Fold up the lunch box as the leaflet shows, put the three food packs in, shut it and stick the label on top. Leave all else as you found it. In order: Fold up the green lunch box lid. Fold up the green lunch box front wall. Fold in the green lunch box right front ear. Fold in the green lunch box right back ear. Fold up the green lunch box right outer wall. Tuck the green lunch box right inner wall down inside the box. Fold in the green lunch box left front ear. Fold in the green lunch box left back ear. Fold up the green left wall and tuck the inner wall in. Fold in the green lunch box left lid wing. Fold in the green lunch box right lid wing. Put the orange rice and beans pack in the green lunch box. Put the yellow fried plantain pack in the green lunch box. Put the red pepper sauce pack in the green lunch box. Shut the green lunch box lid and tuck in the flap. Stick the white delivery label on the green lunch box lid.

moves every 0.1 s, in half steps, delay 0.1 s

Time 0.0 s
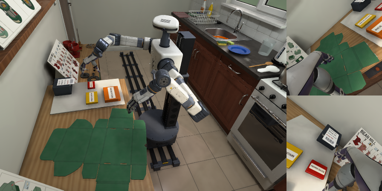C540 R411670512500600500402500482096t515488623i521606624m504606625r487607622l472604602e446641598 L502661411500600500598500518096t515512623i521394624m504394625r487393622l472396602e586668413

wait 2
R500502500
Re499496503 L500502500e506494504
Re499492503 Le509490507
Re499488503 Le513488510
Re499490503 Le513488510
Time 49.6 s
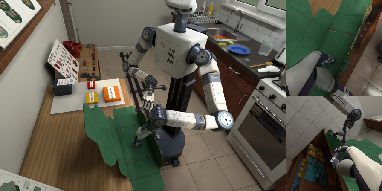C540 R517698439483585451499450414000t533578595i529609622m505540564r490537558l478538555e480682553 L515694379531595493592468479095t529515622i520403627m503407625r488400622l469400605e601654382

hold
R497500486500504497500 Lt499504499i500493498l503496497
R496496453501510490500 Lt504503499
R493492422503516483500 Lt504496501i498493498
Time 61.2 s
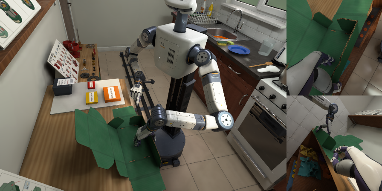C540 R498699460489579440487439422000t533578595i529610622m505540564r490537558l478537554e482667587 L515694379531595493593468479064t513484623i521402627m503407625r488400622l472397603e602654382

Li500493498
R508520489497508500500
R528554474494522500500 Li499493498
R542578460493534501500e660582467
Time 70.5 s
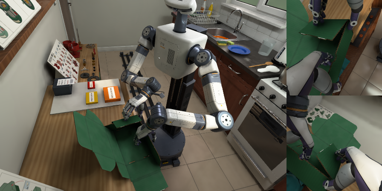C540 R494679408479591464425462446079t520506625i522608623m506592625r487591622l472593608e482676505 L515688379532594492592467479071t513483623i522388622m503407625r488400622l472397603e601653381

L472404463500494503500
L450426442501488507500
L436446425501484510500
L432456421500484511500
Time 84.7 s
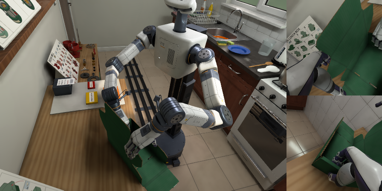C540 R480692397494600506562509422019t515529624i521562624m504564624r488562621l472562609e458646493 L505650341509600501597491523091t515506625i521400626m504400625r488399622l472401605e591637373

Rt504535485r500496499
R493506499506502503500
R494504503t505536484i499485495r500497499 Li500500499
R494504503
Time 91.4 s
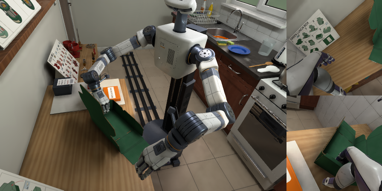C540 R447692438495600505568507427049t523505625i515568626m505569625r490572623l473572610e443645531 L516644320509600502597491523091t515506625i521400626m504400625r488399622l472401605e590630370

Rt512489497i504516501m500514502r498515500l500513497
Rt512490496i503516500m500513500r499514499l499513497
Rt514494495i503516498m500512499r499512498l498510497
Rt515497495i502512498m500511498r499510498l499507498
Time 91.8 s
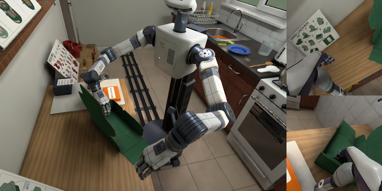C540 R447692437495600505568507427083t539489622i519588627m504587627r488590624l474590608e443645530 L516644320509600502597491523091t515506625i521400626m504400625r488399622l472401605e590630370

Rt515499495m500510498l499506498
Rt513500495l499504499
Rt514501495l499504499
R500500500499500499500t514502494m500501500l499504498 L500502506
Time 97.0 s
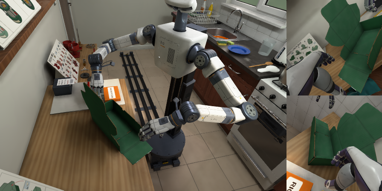C540 R442673449501600491520491402044t515509625i521567625m504568625r488568622l473577609e442637558 L517667369475597496596525513091t515506625i521400626m504400625r488399622l472401605e631644389

Rt500506500i500495500m500495500r500495500l500494500e506476500 Le503478511
Rt500507500i500495500m500495500r500495500l500494500e506476500 Le503478511
R500500500t500507500i500495500m500495500r500495500l500495500e506478500 L500500500e503480511
Rt500507500i500494500m500495500r500495500l500495500e506482500 Le503482508
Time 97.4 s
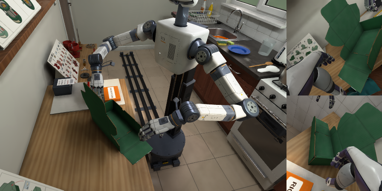C540 R442674449501600491520491402032t515515625i521562626m504563625r488563622l472571609e443634558 L517667369475597496596525513091t515506625i521400626m504400625r488399622l472401605e631641391

Rt500507500i500494500m500495500r500495500l500495500 L500498500
Rt500507500i500494500m500495500r500495500l500495500 L500500500
Rt500507500i500494500m500495500r500495500l500495500
Rt500507500i500494500m500495500r500495500l500495500
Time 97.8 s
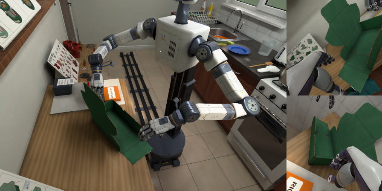C540 R442674449501600491520491402016t515525625i521554626m504556625r488556622l472564609e444631558 L517667369475597496596525513091t515506625i521400626m504400625r488399622l472401605e631639392

Rt500507500m500495500r500495500l500495500
Rt500507500m500496500l500495500
Rt500507500l500495500
Rt500507500l500495500 E491503
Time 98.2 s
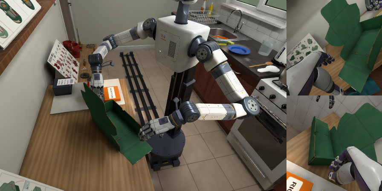C540 R442673449501600491520491402003t515533625i521550626m504551625r488551622l472558609e444631558 L517667369475597496596525513091t515506625i521400626m504400625r488399622l472401605e631639392

Rt500507500l501495500 E472508
Rt500507500 E454514
E451515
Rt500506498i500498499m500499499l500499500
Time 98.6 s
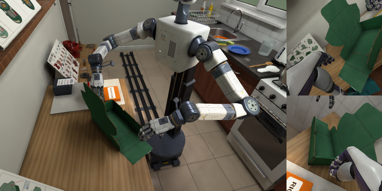C540 R442673449501600491520491402000t515539625i521551626m504551625r488551622l473553609e444631558 L517667369475597496596525513091t515506625i521400626m504400625r488399622l472401605e631639392

Rt500504498
hold
Rt500504499i500497499m500499500
hold
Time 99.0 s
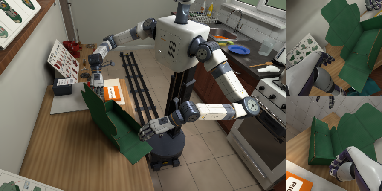C540 R442673449501600491520491402000t515541624i521551626m504550625r488551622l472553609e444631558 L517667369475597496596525513091t515506625i521400626m504400625r488399622l472401605e631639392

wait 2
Li500499500
Lt517490502i501492497m500496500
Lt546464495i502482493m500486498r499491498l499497498
Lt558435478i504466480m500466492r498478493l496494497
Lt539417459i505466476m500456481r496467485l491482487
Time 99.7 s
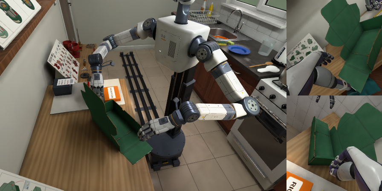C540 R442673449501600491520491402000t515541625i521551626m504550625r488551622l472553609e444631558 L517667369475597496596525513083t546488625i522388621m504391625r487395621l472401605e631639392

Lt500421454i504477482m500466483r496467480l489478482
Lt481448468r497482488l492484485
Lt485479488i501496496m500493493r499491492
Lt494498501i501502502m500504504
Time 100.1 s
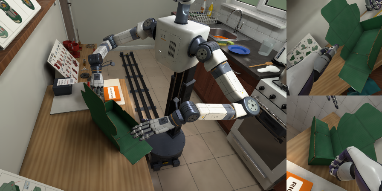C540 R442673449501600491520491402000t515541625i521551626m504550625r488551622l472553609e444631558 L517667369475597496596525513029t561399576i527359600m504351606r483360602l462381590e631639392

Lt495507510i502509509m500550521r501525515l499505503
Lt488513515i502521517m501599501r505579513l505542515
Lt478518515i502526518m501599459r507602475l514576493
Lt478514510i501517511m501561441r506575445l516573461
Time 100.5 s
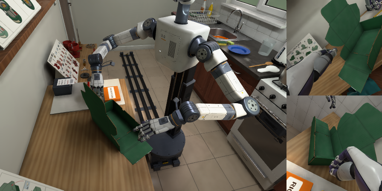C540 R442673449501600491520491402000t515541625i521551626m504550625r488551622l472553609e444631558 L517667369475597496596525513000t552408589i529372612m505425622r486410621l463405605e631639392

Lt484510503i500511506m500517459r503529444l517538452
Lt492504500i499506502m500502487l507505469
Lt498502499m500500493l499500489
Lt500502501m500499495l499500495
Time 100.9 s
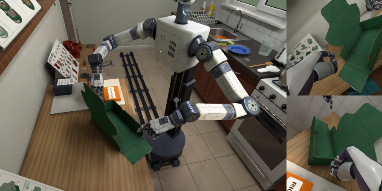C540 R442673449501600491520491402000t515541625i521551626m504550625r488551622l472553609e444631558 L517667369475597496596525513000t532420594i529389621m505461569r490463560l478462558e631639392

Lt501502501l500500497
hold
Lt500501500
hold
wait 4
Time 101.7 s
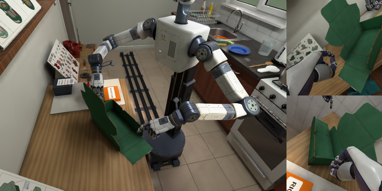C540 R442673449501600491520491402000t515541625i521551626m504550625r488551622l472553609e444631558 L517667369475597496596525513000t533422594i528390621m505460564r490463559l478462554e631639392

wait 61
R522502467500508500500 L513520516501516506500
R544504433500518500500 L527538532502530508500
R559506414500522500500 L537548539502536511500
R559506414500522500500 L536546536502536511500
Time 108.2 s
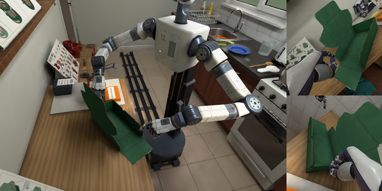C540 R448674439501600491510491401000t515541625i521551626m504550625r488551622l472553609e444635549 L521673374470595502595530498000t533422594i528390621m505460564r490463559l478462554e637636394

R559508414500522500500 L534548539502536511500
R552516421500522500500 L531548540502536511500
R539544440500516500500 L530550541502538511500
R527574463500510500500 L530548539501536510500
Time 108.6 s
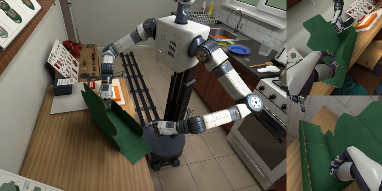C540 R458677424500600491497491400000t515541625i521551626m504550625r488551622l472553609e447641536 L527681382465593510590537477000t533422594i528390621m505460564r490463559l478462554e640639399

R514594483 L520548539498536513500
R503594495 L504546538495534516500
R499578502 L474544533491528521500
R499552502 L452536526487520523500
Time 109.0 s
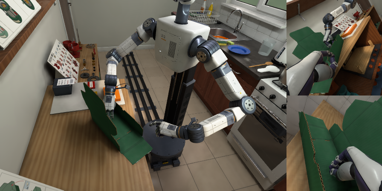C540 R461695421500600492495492400000t515541625i521551626m504550625r488551622l472553609e453648531 L529691390459590517578544456000t533422594i528390621m505460564r490463559l478462554e638647405

R499526502 L461522515489512517500
Rt501509497i499494498m500499499 L484510506
R499518502t503520491i499488495m501495497
Rt505530484i498482491m501492496
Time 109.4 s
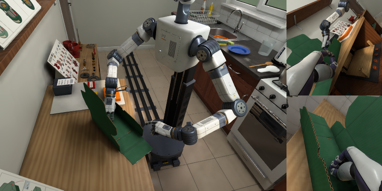C540 R461697421499600491495491401000t514542624i521551626m504550625r488551622l472553609e454650532 L523694393452586515570549447000t533422594i528390621m505460564r490463559l478462554e631655408

Rt505533481i498480490m501491495
Rt505530482i497481490
hold
Rt506529484 L499502494
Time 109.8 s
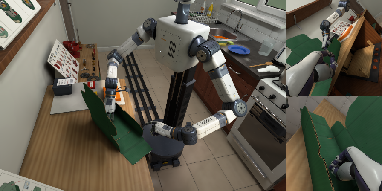C540 R461698421499600491495491401000t513546622i522549625m504549624r488551622l472553609e455651532 L523695393452586515570549448000t533422594i528390621m505460564r490463559l478462554e631655408

Rt506528484m501492496
Ri497482491
hold
R499514502
hold
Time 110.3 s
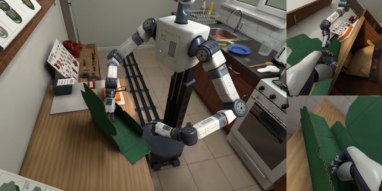C540 R461698421499600490495490401000t514546622i522549625m505549624r488551622l472553609e455651532 L523695392452586515570549448000t533422594i528390621m505460564r490463559l478462554e631655408

Rt505525486i498484492m499493496 L484506487501502503500
Rt503517491i498489495m499496498 L460518466497504508500
Rt502509495i500494497m499498499 L444520451496506507500
Rt502500499i502498500m500501501 L441516447498508503500
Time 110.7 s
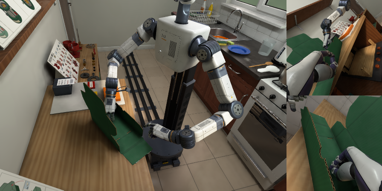C540 R461698421499600490495490401000t513546622i522549625m503549624r488551622l472553609e455651532 L517697387449585515567550445000t533422594i528390621m505460564r490463559l478462554e623658406

Rt500497500i501501501m499502502 L443506453499510502500
Rt501504499i499498500m500501501 L440502463500512500500
Rt503518492i498491496m500497499 L437500476498514499500i499501501
Rt505530484i497484491m501493496 L433500489498516499500
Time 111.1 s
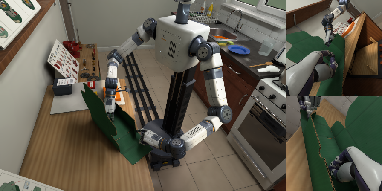C540 R460698421499600490495490401000t513543622i522549625m503549624r488551622l472553609e455651532 L507698380450584519562551440000t533422594i530390621m505460564r490463559l478462554e610660401

Rt505530484i497483491 L429500506500518500500
L432500520500518500500
L440500533501520498500
Ri498483491 L448500543498524499500
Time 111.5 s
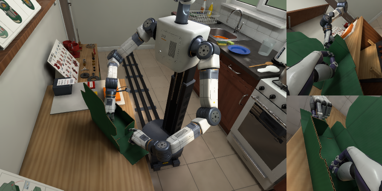C540 R461698421499600490495490401000t512549621i521549625m502549624r488551622l472553609e455651532 L492698383453584526552551432000t533422594i529391622m505460564r490463559l478462554e590659397

Rt507525486i498482491m503492496 L459502552498526499500
L472502561500528500500
Rt505522488i498485493m502493497 L486504551501524498500i500498499
Rt503514492i499489496m500495498 L495502526
